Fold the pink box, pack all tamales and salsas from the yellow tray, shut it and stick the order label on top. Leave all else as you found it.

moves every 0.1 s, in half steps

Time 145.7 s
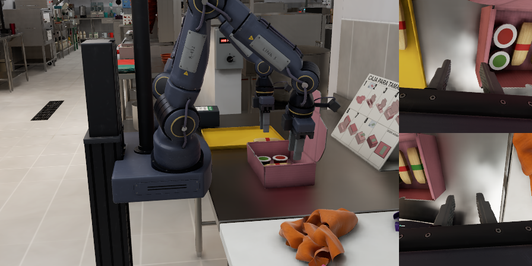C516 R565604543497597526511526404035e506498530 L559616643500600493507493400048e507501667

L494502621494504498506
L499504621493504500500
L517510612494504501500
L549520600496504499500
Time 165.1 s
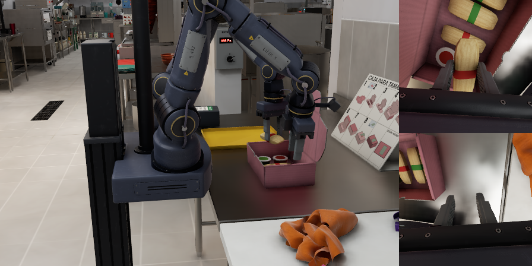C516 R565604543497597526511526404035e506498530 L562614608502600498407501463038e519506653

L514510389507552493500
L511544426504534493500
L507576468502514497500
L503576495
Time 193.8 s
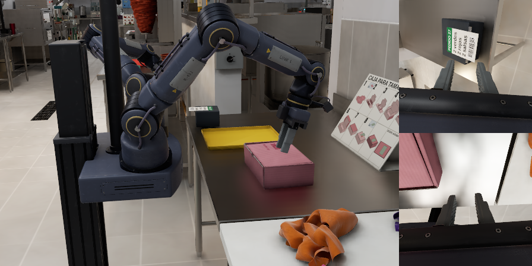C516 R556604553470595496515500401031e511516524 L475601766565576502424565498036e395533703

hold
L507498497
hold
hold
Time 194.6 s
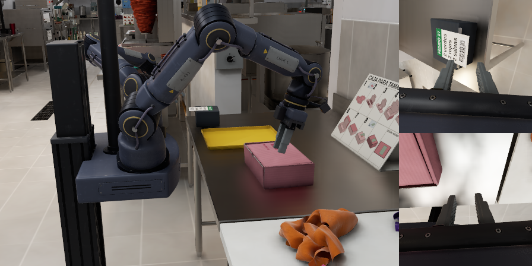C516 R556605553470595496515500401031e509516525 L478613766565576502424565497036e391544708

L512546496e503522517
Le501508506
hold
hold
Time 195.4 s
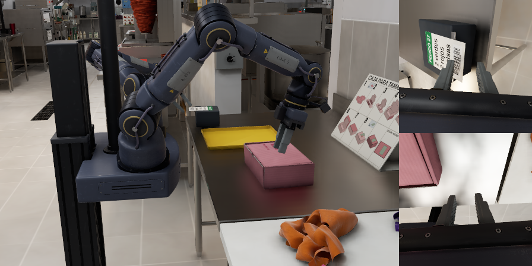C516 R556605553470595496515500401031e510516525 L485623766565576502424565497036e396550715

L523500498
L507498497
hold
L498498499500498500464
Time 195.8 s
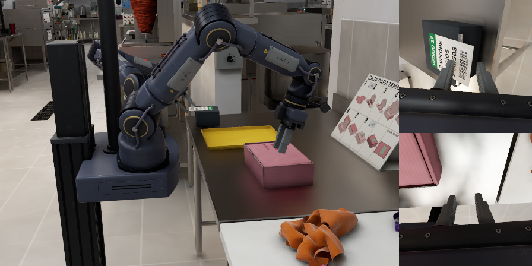C516 R556605553470595496515500401031e510516525 L489624766565576502424565497036e397549716

hold
hold
hold
hold
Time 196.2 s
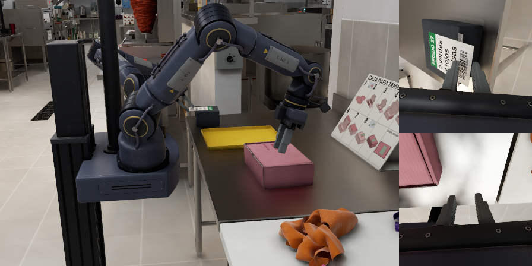C516 R556605553470595496515500401031e510516525 L489624766564576503424564497013e398549716

hold
hold
hold
L498510499
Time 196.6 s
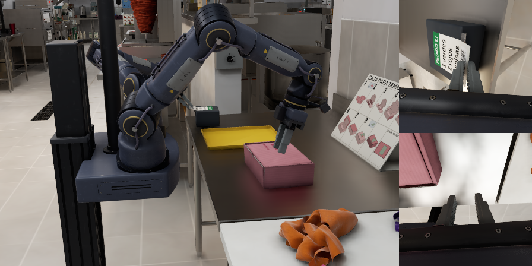C516 R556605553470595496515501401031e510516525 L489622766566575503425566497006e397549715

L497494498
L495476497
L491462496
L483448496
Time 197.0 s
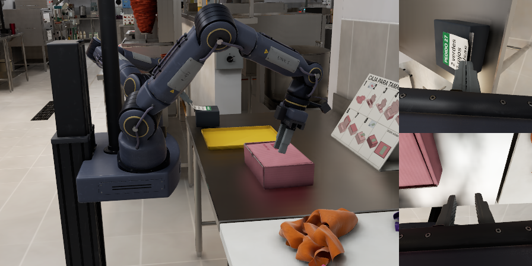C516 R556605553470595496515500401031e510516525 L489615766565576503424565497000e397546714

L491430499
L494424498
L495418497e510454478
L495424497
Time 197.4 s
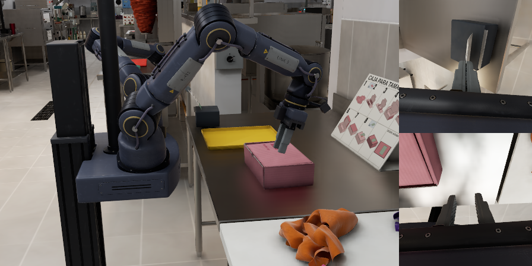C516 R556605553470595496515500401031e510516525 L488598766564576503424564497000e397537709

L497450498
hold
hold
hold
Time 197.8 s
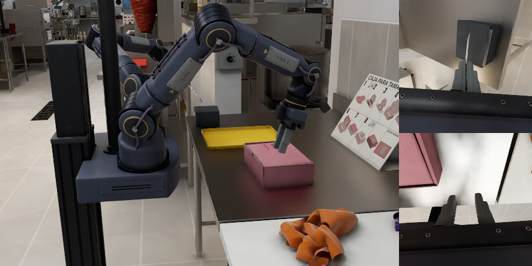C516 R556605553470595496515500401031e509516525 L487595766564576503424565497000e398534708

hold
hold
hold
L498500499
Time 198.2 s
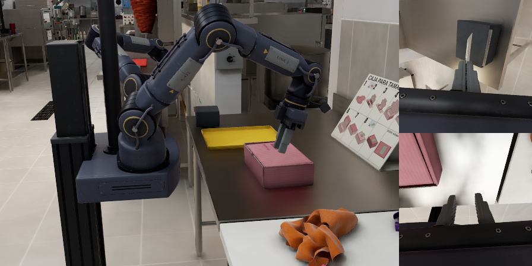C516 R556605553470595496515500401031e509516525 L487595766565576503424565497000e398534708

hold
hold
hold
L518496459501500503500
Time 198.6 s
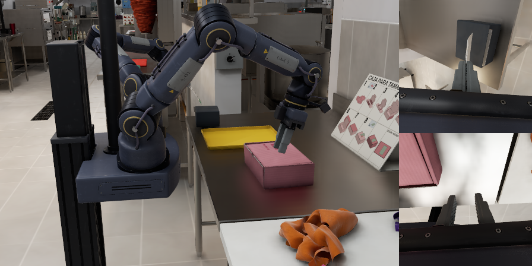C516 R556605553470595496515500401031e510516525 L488595766564576503424564497000e398534708

L537496419
L542496403501498503500
L541496405499498504500
L543496406
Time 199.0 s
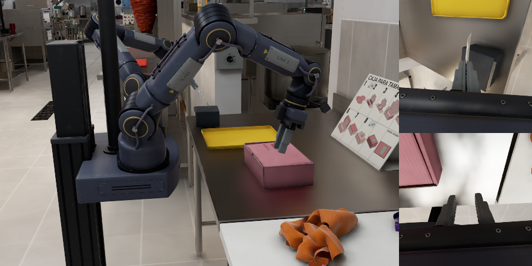C516 R556605553470595496515500401031e510516525 L498594745562579503422562496000e400524701

L543498406499498502500e529446467
L543498406499498502500
L543496406499498504500
L544496404
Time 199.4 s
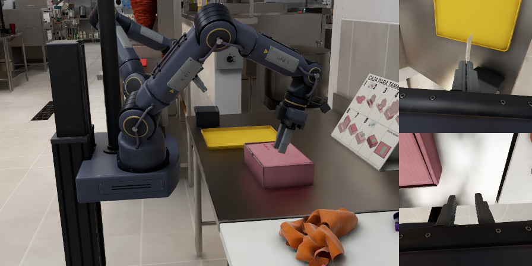C516 R556605553470595496515500401031e510516525 L506594727560580504420560494000e408512693

L544496404501500503500
L543496406499500502500
L541496405498498503500
L540496407
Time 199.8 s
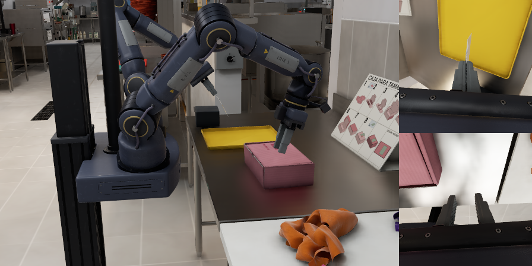C516 R556605553470595496515500401031e510516525 L516594706558581505419558493000e419503686

L543498406499500502500
L544496404501500503500
L544496404499498504500
L544496404
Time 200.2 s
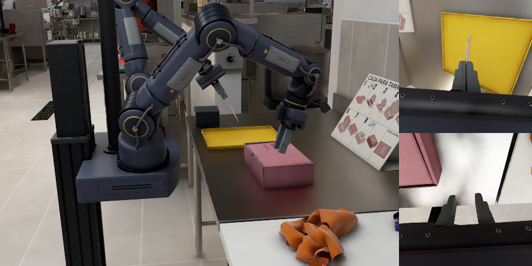C516 R556605553470595496515501401031e510516525 L527593683555583506417555493000e430498681

L544496404499498502500
L543498406499498502500
L546500406498498503500
L546502406
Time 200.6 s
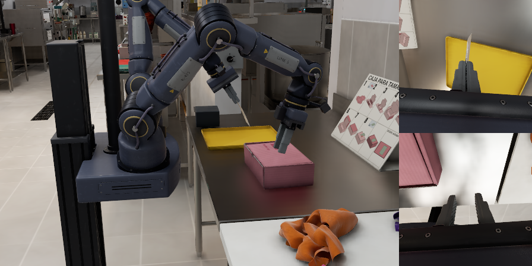C516 R556605553470595496515500401031e509516525 L537593662553585506416553491000e445497682

L545502407499498502500
L544504409499498502500
L544504409498498503500
L546504406
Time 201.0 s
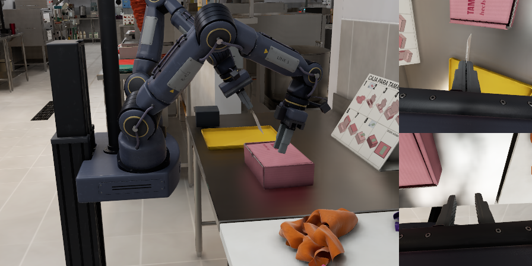C516 R556605553470595496515501401031e509516525 L547595642551586506415551490000e464497677

L545504407499498502500
L545504407499498502500
L544504409498498503500
L545504407
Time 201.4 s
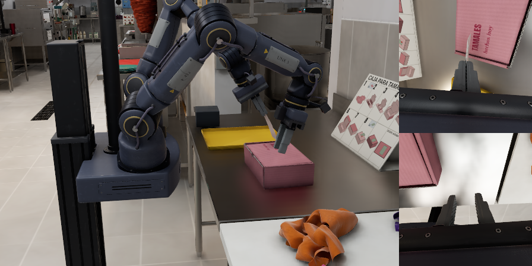C516 R556605553470595496515501401031e509516525 L557596621548587507414549488000e482500666

L544506409501500503500
L541510412501500503500
R502500508 L537516419499498502500
R520506539 L515530448499498497500
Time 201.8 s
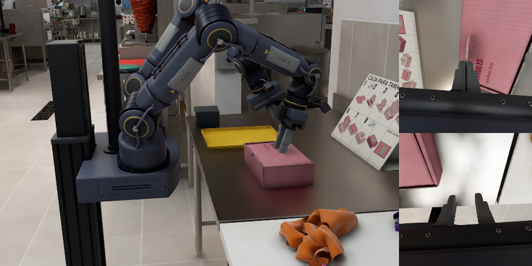C516 R557605554470595496515501401031e510516525 L566599603547588507413547487000e495507653

R540512574 L489544481500500493500
R548514594 L472546496500502493500
R549514593 L465540498500500493500
R551516594 L462538496500500493500
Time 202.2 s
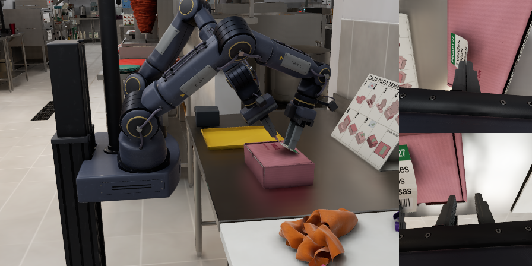C516 R568608573469595496515500401031e522524536 L560609601551585508415552488000e496507646

R547516591 L464536496
R541518594 L469536496501500496500
R529522594 L477536499502500494500
R505528594 L481532499
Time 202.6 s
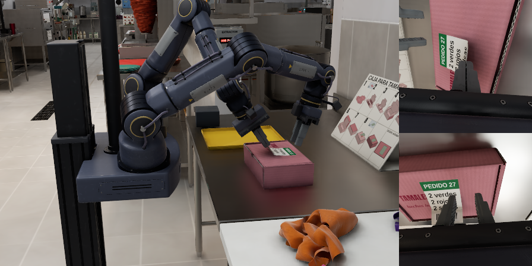C516 R576613594469595496515500401031e531535552 L555617601555583508418555488000e495508639

R482532589 L484524499499500497500
R480520556e507518529 L488512499e498504482
R491506518
hold
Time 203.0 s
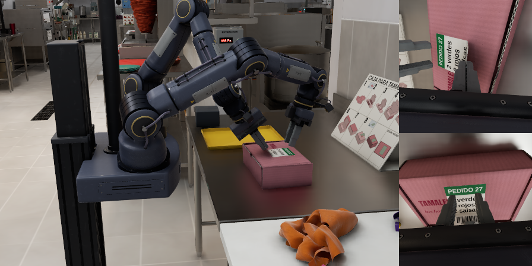C516 R574617604470595496515500401031e533538559 L554619600557582508419558488000e494508635

R498498499500500500500
hold
R498502499
R498516499
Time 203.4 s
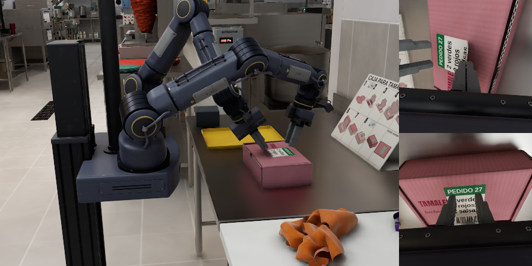C516 R574617604469595496515500401031e533539559 L554619600557582508419558488000e494508635

R497530501
R496528499
R496522499 L493508500499500504514
R496510499 L493506500
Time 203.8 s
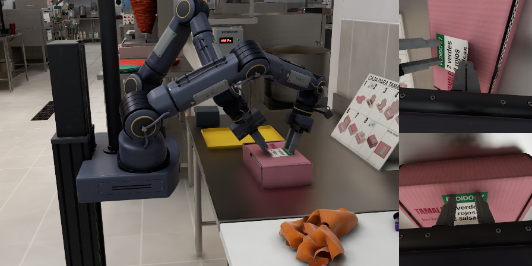C516 R573623603470595496515500401031e534541559 L554619600557582508419558488000e494508635

L493504500499500504530
L493502500
L488498499500500507535
L482492498498500511500
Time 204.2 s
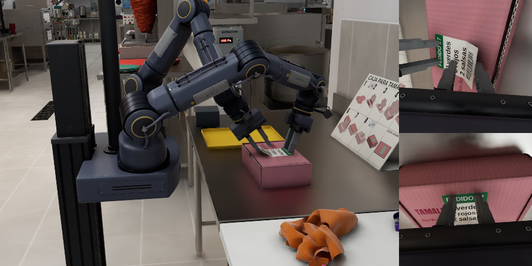C516 R573622604469595495515500401030e534540559 L553619600556583508418556488030e494508636

L472490496496500517500
L466490497497500522500
L460484500498500525505
L458466527497500522500
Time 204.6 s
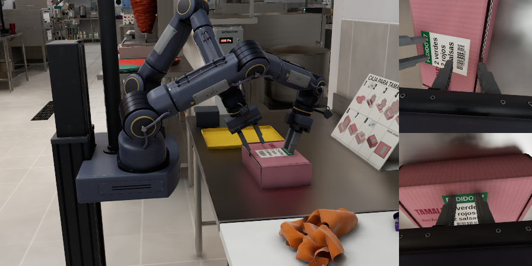C516 R573622604469595495515500401030e534541559 L546617600542590506411543487041e494507643

R500506500 L460448557496500517505
R503496499501500496500 L470452581497500515500
R498486499502500489500 L483464594499500516504
R466486494502500482500 L491474600499500516500
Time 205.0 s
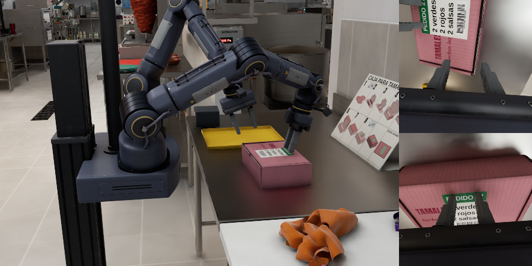C516 R573621603474597496515500401031e533538558 L540607618529595504405530487050e486502662

R430494490503500478500 L492478595498500513505
R439508491503500485500 L492478595498500513500
R473520494 L492478598498500513505
R494520498 L496478603497498515500
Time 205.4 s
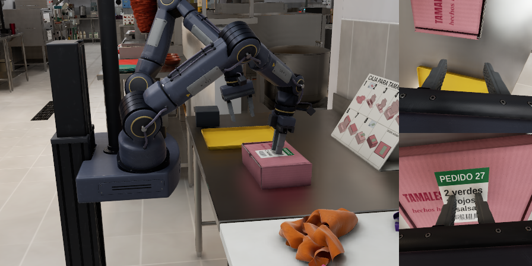C516 R563623602483599497515500401030e527528552 L539602640519598502403520486060e476501676

R497508501500500500500 L494480597498500513500
R500498500501500496500 L495486566501500510500
R500486500502500494500 L497494527
R470486495502500487500
